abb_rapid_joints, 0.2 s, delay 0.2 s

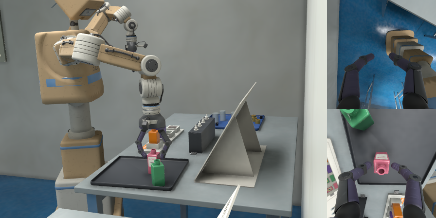R joints 109 72 -127 87 -71 7 -55, 325 -551 919, -1 0 -100, -93 37 1, 48, tips 0 -33 146, 0 32 146. L joints 153 52 -127 135 -76 35 -104, 269 332 1123, 0 0 -100, 0 -100 0, 34, tips 0 26 146, 0 -25 147. Torso joints 558. Base. Camera 284 -1819 1357, 6 97 -21, 100 -8 -5
T_ROB_R: MoveAbsJ [108.8,72.3,-127.4,86.5,-70.7,6.7,-55.0], vmax, fine, tool0;
T_ROB_R: g_MoveTo 47.6;
T_ROB_R: Set_thumb [0.0,-32.6,146.0];
T_ROB_R: Set_index [0.0,31.6,146.3];
T_ROB_L: MoveAbsJ [153.1,52.0,-127.0,135.5,-76.4,35.4,-104.5], vmax, fine, tool0;
T_ROB_L: g_MoveTo 34.4;
T_ROB_L: Set_thumb [0.0,25.9,145.9];
T_ROB_L: Set_index [0.0,-25.1,146.7];
Set_torso [557.8];
Set_base [0.0,0.0,0.0];

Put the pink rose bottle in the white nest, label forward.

T_ROB_R: MoveAbsJ [107.5,72.5,-127.6,86.5,-68.6,6.4,-54.9], vmax, fine, tool0;
T_ROB_R: g_MoveTo 47.9;
T_ROB_R: Set_thumb [0.0,-32.8,146.0];
T_ROB_R: Set_index [0.0,31.7,146.3];
T_ROB_L: MoveAbsJ [152.9,52.0,-127.1,135.6,-76.3,35.2,-104.4], vmax, fine, tool0;
T_ROB_L: g_MoveTo 34.6;
T_ROB_L: Set_thumb [0.0,25.6,146.4];
T_ROB_L: Set_index [0.0,-25.4,146.8];
Set_base [0.0,0.1,0.0];
